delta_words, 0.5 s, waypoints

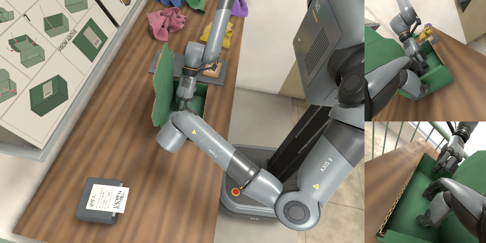R 36 790 622, -1 100 0, -33 -1 -94, 53, tips 16 10 123, 27 79 124, 6 80 124, -13 40 65. L 13 753 473, 4 99 16, -9 16 -98, 12, tips 17 -37 121, 25 -65 124, 6 -67 124, -14 -42 56. Base. Camera 808, 2 83 56, 100 -2 0

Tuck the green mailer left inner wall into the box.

R right 1 down 14 away 4 tipaway 0 close 2t501502501i500500500m500500500r500500499 L down 13 away 3 tipaway 0 close 12t500497499i500501499m500503499r500500500 B500500500
